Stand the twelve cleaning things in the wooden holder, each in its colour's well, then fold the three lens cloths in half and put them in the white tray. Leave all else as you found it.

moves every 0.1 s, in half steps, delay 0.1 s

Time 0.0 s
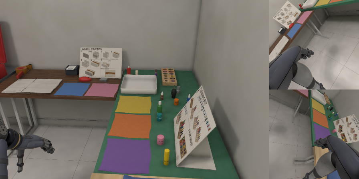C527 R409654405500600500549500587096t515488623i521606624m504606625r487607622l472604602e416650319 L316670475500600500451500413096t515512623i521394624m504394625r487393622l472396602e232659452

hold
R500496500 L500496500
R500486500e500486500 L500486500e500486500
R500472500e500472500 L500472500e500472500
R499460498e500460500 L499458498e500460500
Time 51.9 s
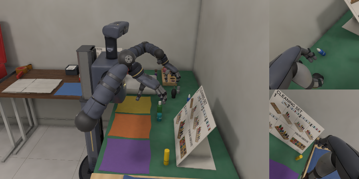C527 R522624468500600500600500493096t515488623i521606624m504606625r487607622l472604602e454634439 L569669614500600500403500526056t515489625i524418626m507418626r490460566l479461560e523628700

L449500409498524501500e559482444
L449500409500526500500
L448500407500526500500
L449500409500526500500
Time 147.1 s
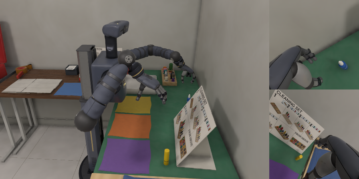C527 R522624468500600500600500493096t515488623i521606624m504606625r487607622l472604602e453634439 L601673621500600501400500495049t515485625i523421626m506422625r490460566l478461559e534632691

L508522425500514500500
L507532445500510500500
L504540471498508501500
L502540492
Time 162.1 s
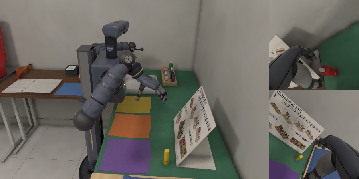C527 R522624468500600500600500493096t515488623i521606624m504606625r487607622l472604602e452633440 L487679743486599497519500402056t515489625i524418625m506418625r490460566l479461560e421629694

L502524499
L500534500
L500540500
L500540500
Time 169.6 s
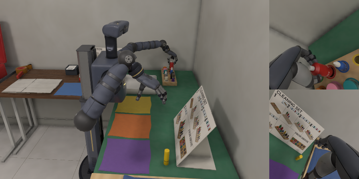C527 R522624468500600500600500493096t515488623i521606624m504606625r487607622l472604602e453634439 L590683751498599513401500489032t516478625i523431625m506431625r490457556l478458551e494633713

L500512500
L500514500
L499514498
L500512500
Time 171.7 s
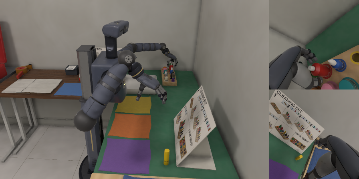C527 R522624468500600500600500493096t515488623i521606624m504606625r487607622l472604602e453634439 L590689751498599513401500489048t515485625i524423626m506421626r490459559l479460555e494634713

Lr500500504l500500502
Lr500500502
L500498500r500500502
L500490500r500500502l500500502
L500480500
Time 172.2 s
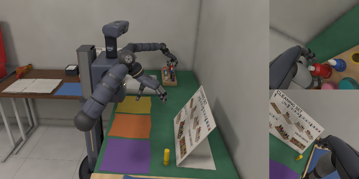C527 R522624468500600500600500493096t515488623i521606624m504606625r487607622l472604602e453634439 L590689751498599513401500489049t515486625i524422626m506421626r490459564l478460557e494634713

L500466500
L500454500l501500501
L500440500
L498432494l501501501
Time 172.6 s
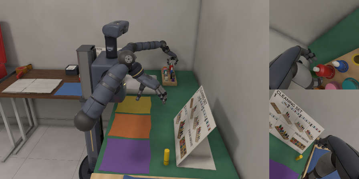C527 R522624468500600500600500493096t515488623i521606624m504606625r487607622l472604602e453634439 L590682751498599513401500489049t515486625i524422626m506421626r490459566l478460559e494634713

L491438472
L482452447497500499500
L475470430494500499500
L473484420494500499500
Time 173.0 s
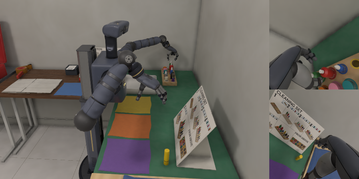C527 R522624468500600500600500493096t515488623i521606624m504606625r487607622l472604602e453634439 L588670745499599513401500489049t515486625i524422626m506421626r490459566l479461560e490632714

L471494416496500501500
L470496415494500502500
L468496416493500500500e462500504
L466496417e463504503
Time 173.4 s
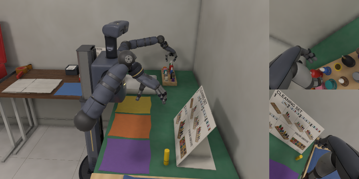C527 R522624468500600500600500493096t515488623i521606624m504606625r487607622l472604602e453634439 L582667728499600510401500489049t515486625i524422626m506421626r490459566l479461560e480630715

L465496418496502501500e468502502
L463498419496502501500e468500502
L461500420496502501500
L458500420494502499500
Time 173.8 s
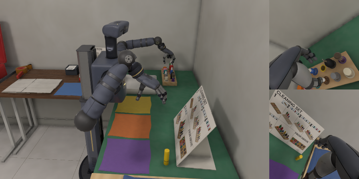C527 R522624468500600500600500493096t515488623i521606624m504606625r487607622l472604602e453634439 L575666710500600507401500490049t515486625i524422626m506421626r490459566l479461560e472631715

L458500420496502501500
L460500421496502501500
L461500423496502501500
L460500426496502501500
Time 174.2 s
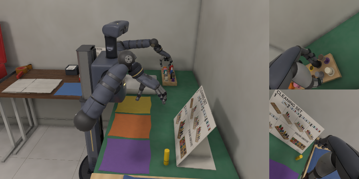C527 R522624468500600500600500493096t515488623i521606624m504606625r487607622l472604602e453634439 L566666692500600504400501491049t515486625i524422626m506421626r490459566l479461560e467630715

L465500432496502501500
L471500442496502501500
L477500455e503506501
L482500466498502501500
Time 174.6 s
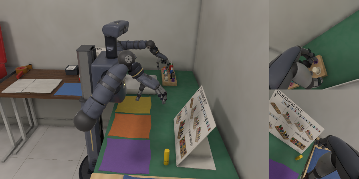C527 R522624468500600500600500493096t515488623i521606624m504606625r487607622l472604602e453634439 L559666677501600501400501492049t515486625i524422626m506421626r490459566l479461560e465630715

L491500482
hold
hold
hold
B500500497
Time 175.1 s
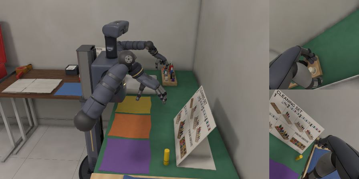C527 R522624468500600500600500493096t515488623i521606624m504606625r487607622l472604602e453634439 L556666673500600501400500493049t515486625i524422626m506421626r490459566l479461560e465631715

B500500487
B500500471
R499500498 L501500497 B500500456
R498500497 B500500445
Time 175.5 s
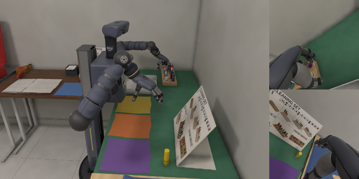C527 R516624465500600500599500488096t515488623i521606624m504606625r487607622l472604602e447634440 L562666667500600500400500498049t515486625i524422626m506421626r490459566l479461560e470631714

L501500497 B500500436
R497500499 L501500497 B500500430
B500500426
B500500427
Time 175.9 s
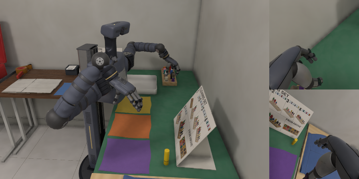C527 R493624455500600500595500469096t515488623i521606624m504606625r487607622l472604602e422634443 L577667644500600500402500518049t515486625i524422626m506421626r490459566l479461560e495631709

B500500430
B500500437
B500500447
L501500502 B500500459
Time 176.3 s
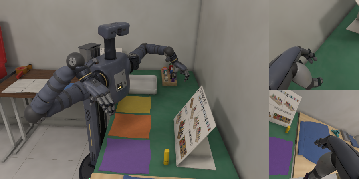C527 R467624450500600500587500450096t515488623i521606624m504606625r487607622l472604602e394634453 L588666618500600501407500537049t515486625i524422626m506421626r490459566l479461560e522631698

R503500501 B500500473
L499500503 B500500487
R503500501 L501500504
L499500503
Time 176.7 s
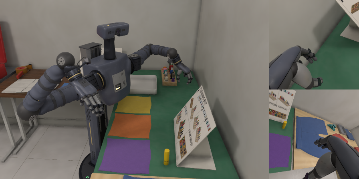C527 R458624449500600500583500444096t515488623i521606624m504606625r487607622l472604602e384634459 L590666609500600501410500544049t515486625i524422626m506421626r490459566l479461560e532631691

hold
R500500500
hold
hold
L493500490500502500500t500498500i500501500m500501500
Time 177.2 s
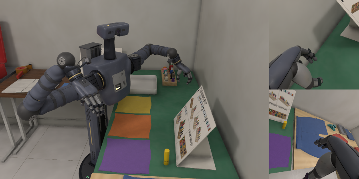C527 R459624449500600500583500445096t515488623i521606624m504606625r487607622l472604602e384634459 L590666609501600500410500544049t515486625i524422626m506421626r490459566l479461560e532631691

L484502477500506500500t500494499i499503499m500503499r500500499l500500499
L474502464500508500500t500497500i500502500r500501500
L467504454500510500500t500496500i500503500m500503500
L460504443500512500500t500501500i500500501m500501500
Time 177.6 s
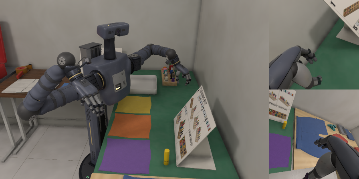C527 R459624449500600500583500445096t515488623i521606624m504606625r487607622l472604602e384634459 L586667604501600500412500547043t515482624i524424625m506423625r490460566l479461559e534630690

L453504433500516500500t500501500l500500501
L461502437500514500500i500499500r500499500
L479502466499508503500
hold
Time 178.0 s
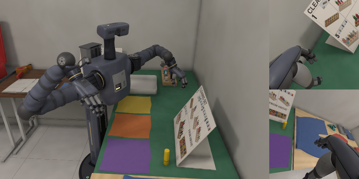C527 R459624449500600500583500445096t515488623i521606624m504606625r487607622l472604602e384634459 L578668592501600501417500555043t515482624i524424626m506424625r490460566l479461560e545631685

L498500501
hold
hold
L499504491500504500500
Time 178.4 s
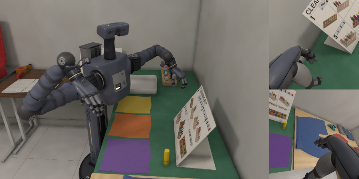C527 R459624449500600500583500445096t515488623i521606624m504606625r487607622l472604602e384634459 L577668590500600500417500556043t515482624i524424626m506424625r490459566l479461560e546631684

L495508482500508500500
L494510473500514500500
L491514465500518500500
L487518456500522500500
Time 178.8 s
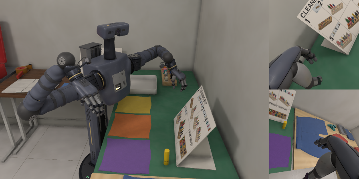C527 R459624449500600500583500445096t515488623i521606624m504606625r487607622l472604602e384634459 L577669586500600500422500562043t515482624i524424626m506424625r490459566l479461560e549631682

L484520448499526498500
L482520440499530498500
L480520434500532500500
L476518427500532500500e557504441
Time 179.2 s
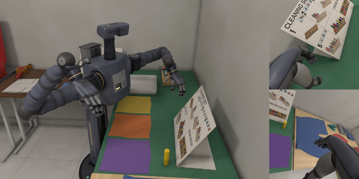C527 R459624449500600500583500445096t515488623i521606624m504606625r487607622l472604602e384634459 L574673576500600500434500575043t515482624i524424626m506424625r490459566l479461560e557632675

L470514419500530500500e559506430
L466508412500528500500
L462504407500526500500
L462500407499526498500
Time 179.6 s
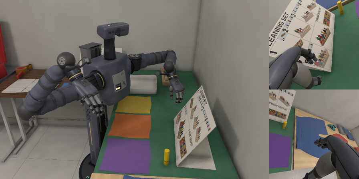C527 R459624449500600500583500445096t515488623i521606624m504606625r487607622l472604602e384634459 L567676556500600501455499589043t515482624i524424626m506424625r490459566l479461560e570634660

L462500407499524498500
L467500407498520501500e535504397
L470500405498516501500e528500397
L473500405
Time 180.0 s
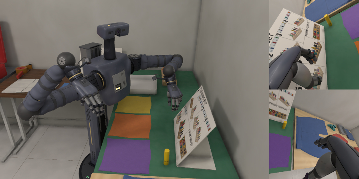C527 R459624449500600500583500445096t515488623i521606624m504606625r487607622l472604602e384634459 L559676536500600501470500595043t515482624i524424626m506424625r490459566l479461560e580636637

L475500404
L479500403
L481500402
L481500402e489492397
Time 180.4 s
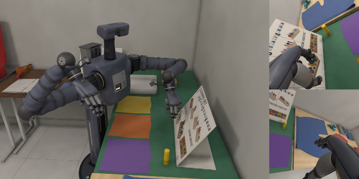C527 R459624449500600500583500445096t515488623i521606624m504606625r487607622l472604602e384634459 L555677515500600500472500596043t515482624i524424626m506424625r490459566l479461560e583637614

L481498402e485490405
L482498401
L481500402
L482502404
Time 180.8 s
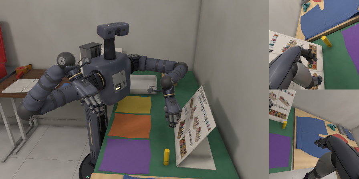C527 R459624449500600500583500445096t515488623i521606624m504606625r487607622l472604602e384634459 L551677493500600501472499596043t515482624i524424626m506424625r490459566l479461560e580635592

L482500404
L482500404
L484500407
L485502416e452486428
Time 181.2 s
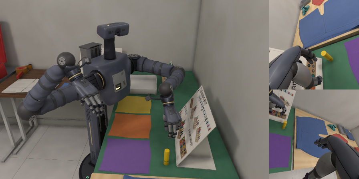C527 R459624449500600500583500445096t515488623i521606624m504606625r487607622l472604602e384634459 L547677472500600501472499596043t515482624i524424626m506424625r490459566l479461560e572636573

Re500500500 L486504428e456472441
L491512446e465484458
L496520464e476504475
L499526484e487512484
